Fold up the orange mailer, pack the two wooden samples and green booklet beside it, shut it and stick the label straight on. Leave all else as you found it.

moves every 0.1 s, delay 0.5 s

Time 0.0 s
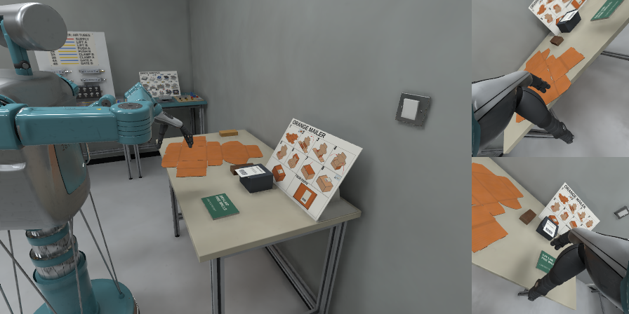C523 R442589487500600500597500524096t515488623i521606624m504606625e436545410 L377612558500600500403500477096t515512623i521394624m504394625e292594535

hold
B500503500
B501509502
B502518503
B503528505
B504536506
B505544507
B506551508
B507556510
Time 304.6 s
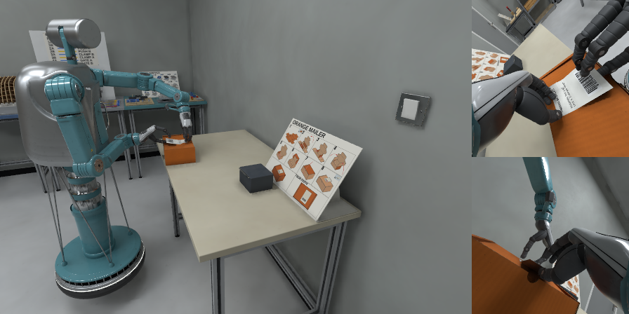C523 R408615581585547525547412505022t515525624i521562625m504562626e349617494 L432619593494599512454487588026t515473625i521432625m505433625e367551645

R521496449e512482450 Li500500501
R521497449500501500500e511478451
R521497451
R517497460 Li499500500
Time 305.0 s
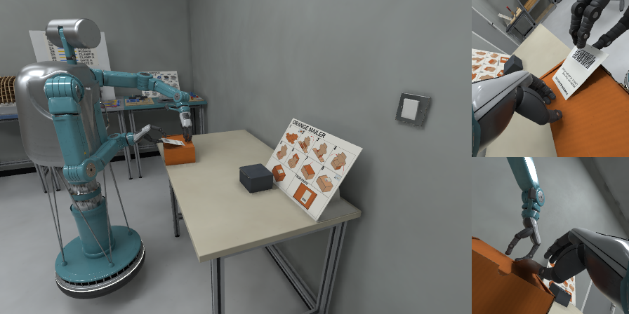C523 R410610562584547526548412505019t516528624i521562625m504562626e349615478 L432619593494599512454487588026t515473625i521432626m504434626e367551645

R512498471
R507499485
R503500495 Li500500499
hold
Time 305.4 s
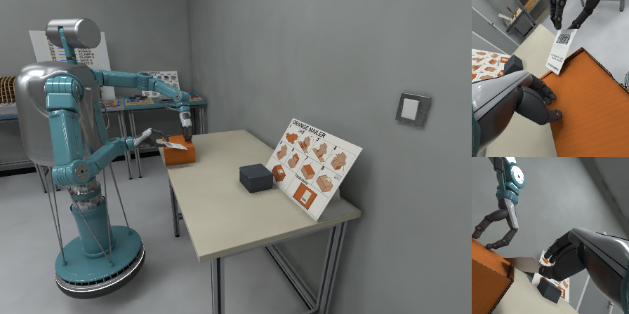C523 R417609544584547526548412505018t515529625i521562625m504562626e354605457 L432619593494599512454487588025t515473625i521433626m504434625e367551645

hold
Rt500500499 Li500501500
Lm500499500
Li500502500
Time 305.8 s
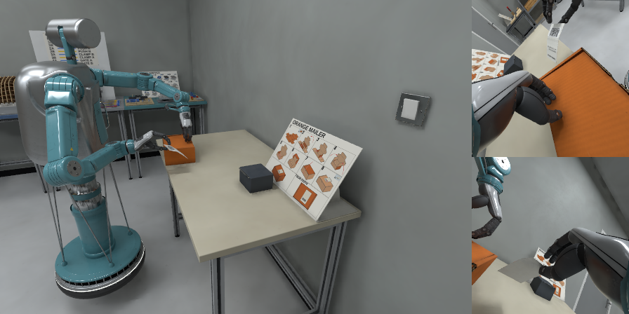C523 R421608536584547526548412505018t515529625i521562625m504562626e356600450 L432619592494599512454487588025t515473625i521432626m504434625e367551645

hold
Rt499499500
Li500503500
hold
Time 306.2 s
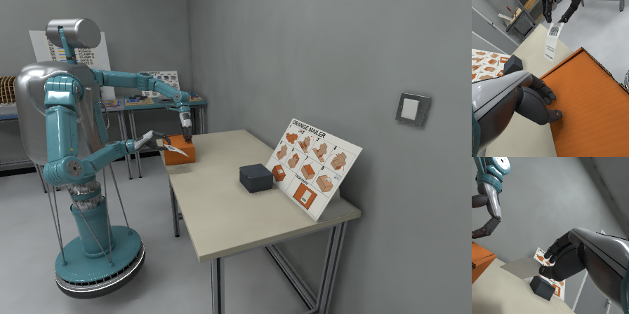C523 R421608536584547525548412505018t515529624i521562625m504562626e355600450 L432619593494599512454487588025t515473625i521432625m504434625e367551645

hold
hold
Rt500500501
hold
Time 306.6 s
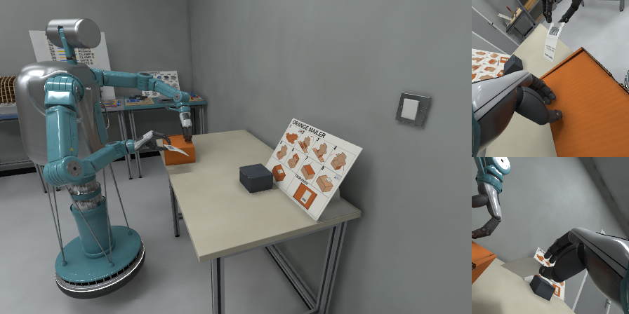C523 R421608536584547525548412505019t515528624i521562625m504562626e355600450 L432619593494599512454487588025t515473625i521433625m504434625e367551645

Re504498499
Rt501500500e515495498
Re524491498
Re527489498 Lm500501500
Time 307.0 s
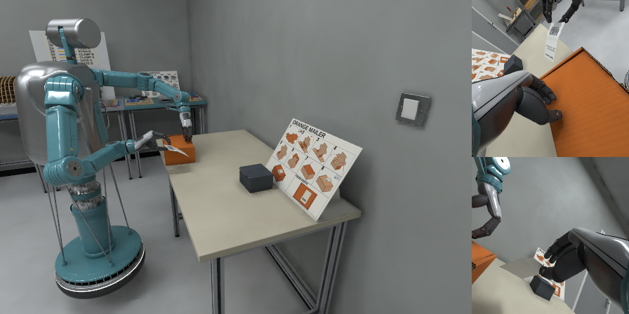C523 R421608536584547525548412505019t515528624i521562625m504562626e355600450 L432619593494599512454487588025t515473625i521434625m504433625e367551645

Re527489500
R500501500e527489501
Rt500501500e526489502
R501499501e523489503 L499502503
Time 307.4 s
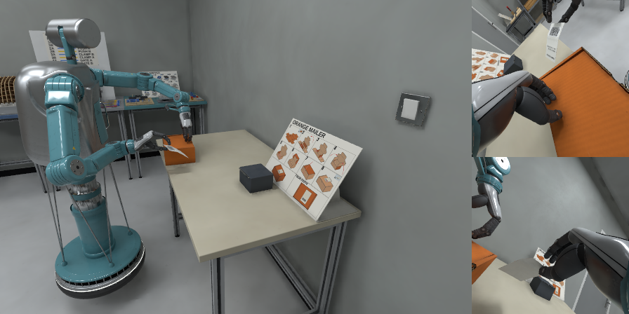C523 R421608536585547525548412505019t515528625i521562625m504562626e361599450 L432619593494599512454487588025t515473625i521434625m504433625e367551645

R501490501e516492502 L498497503m500499500
R499481504e509497503 L497490505
R497483517499503500500e504513519 L494485510i500499500
R495490531499506500500e501527539 L490485517500501500500
